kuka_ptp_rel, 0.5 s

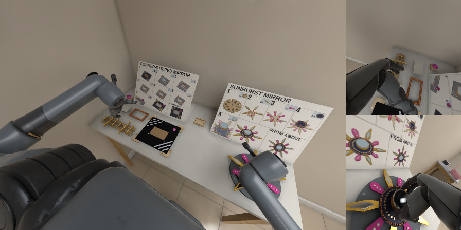R joints 12 39 -46 124 0 -107 98, 461 -190 48, 0 3 -100, 68 -73 -2, 51, tips 17 12 123, 27 81 124, 6 79 124, -14 43 57. L joints -41 63 40 127 -135 88 -28, 374 510 165, 70 7 -71, 53 -72 45, 96, tips 17 13 122, 29 -106 123, 6 -107 125, -18 -107 121. Torso joints 639. Base. Camera 116 42 612, 57 36 -74, 54 -84 0

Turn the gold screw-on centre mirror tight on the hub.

R: PTP_REL {A1 -0.93, A2 3.25, A3 -0.20, A4 1.96, A5 1.00, A6 5.43, A7 -4.63}
R: GRIP(54.3)
R: SET_thumb({thumb_x -3.4, thumb_y -16.2, thumb_z 1.7})
R: SET_index({index_x 0.9, index_y 8.9, index_z -0.1})
R: SET_middle({middle_x 0.0, middle_y 7.9, middle_z 0.7})
L: PTP_REL {A1 -0.18, A2 -0.14, A3 0.19, A4 0.14, A5 0.01, A6 -0.02, A7 -0.06}
SET_base({forward 0.0, left 0.0, turn_left 0.05})
